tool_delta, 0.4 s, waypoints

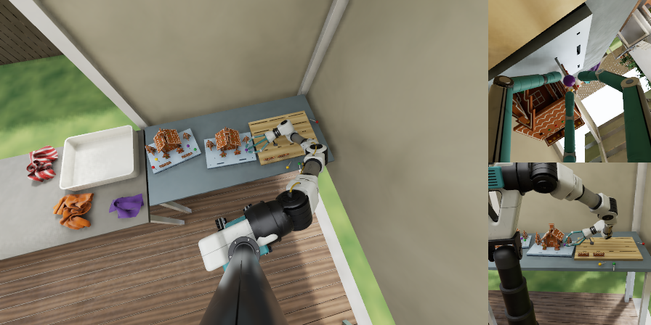R 28 1130 535, -84 43 -34, -21 -82 -53, 30, tips 0 -21 199, 18 11 200, -19 11 199. Base. Camera 1186, 0 93 36, 100 0 0

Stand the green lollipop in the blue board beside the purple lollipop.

R522506428509509505501t500500500i500500500m499500500 B500500500
